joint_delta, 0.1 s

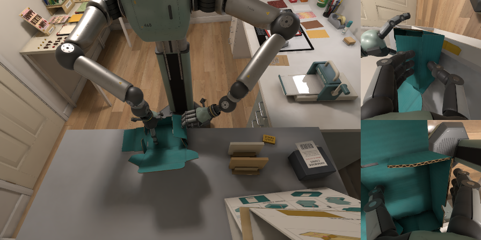R joints 87 16 -114 88 -63 10 -20, 470 -48 847, -19 8 -98, -98 -5 19, 126, tips 0 -88 137, 23 74 146, 0 74 146, -23 75 146. L joints 80 57 -120 103 -12 23 53, 480 116 890, 7 -82 -57, -6 57 -82, 27, tips 0 24 145, 23 -21 147, 0 -22 147, -23 -22 146. Torso joints 787. Base. Camera 981 194 1666, -56 -12 -82, -5 99 -11

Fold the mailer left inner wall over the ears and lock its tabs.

R493489495467493533482499t500505503i500500500m500500500r500500500 L499498500498498501502499t500500500i500499500m500502500r500504499 B500500500
